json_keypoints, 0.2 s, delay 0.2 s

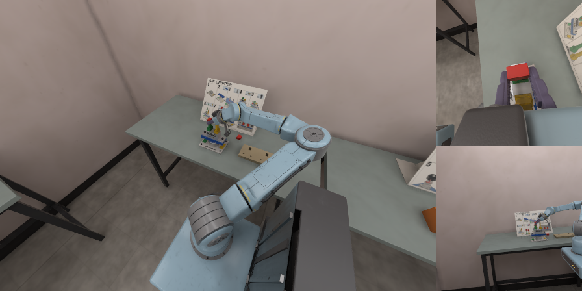R 309 -445 182, 80 -1 -60, -3 -100 -2, 29. Camera -24 113 684, 31 -61 -73, -89 -45 0
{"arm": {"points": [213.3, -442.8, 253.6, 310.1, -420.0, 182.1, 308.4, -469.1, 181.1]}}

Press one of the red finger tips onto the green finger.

{"arm": {"points": [212.6, -442.2, 254.8, 309.6, -414.1, 183.4, 307.6, -473.4, 182.1]}}
